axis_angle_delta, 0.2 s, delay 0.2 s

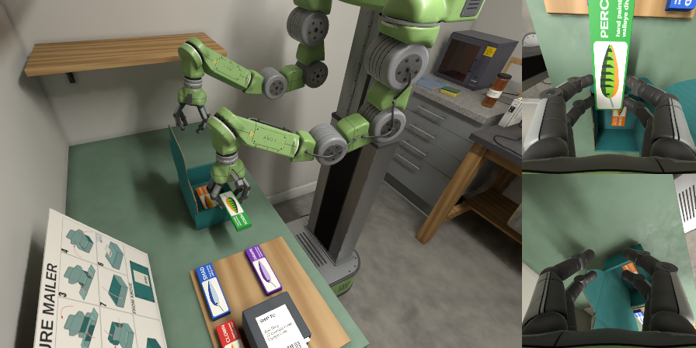R 522 -213 1026, 14 0 -99, -86 50 -12, 40, tips 18 -28 147, 18 28 147, -18 28 146, -18 -28 146. L 506 112 943, -1 1 -100, 100 0 -1, 40, tips 19 29 146, 18 -28 146, -18 -28 146, -18 29 146. Base. Camera 715 693 1550, -37 -68 -64, -89 44 4

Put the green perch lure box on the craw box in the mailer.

right position: 0.0 0.0 0.0; gripper: 4.0; index: 0.0 0.0 -0.1; middle: 0.0 0.0 0.0; ring: 0.0 0.0 0.0
left position: 2.8 -10.6 -0.3; rotation: -0.83 -0.56 -0.05 0.6; gripper: 2.6; thumb: 0.0 -0.8 -0.2; index: 0.0 1.4 -0.3; middle: 0.0 1.3 -0.4; ring: 0.0 -1.4 -0.4
base: 0.0 0.0 0.0
